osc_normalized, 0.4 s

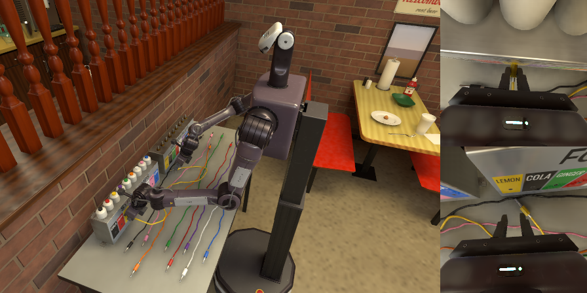R 537 -44 840, 42 1 -91, 2 -100 0, 26. L 571 356 842, 43 1 -90, 3 -100 0, 13. Base. Camera -48 1010 1878, 24 -76 -60, -94 -34 5

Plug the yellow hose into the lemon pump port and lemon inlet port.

[0.045, -0.117, -0.035, -0.004, 0.005, 0.356, 0.52, 0.000, 0.002, 0.000, 0.000, 0.000, 0.000, 1.00, 0.000, 0.000, 0.000]
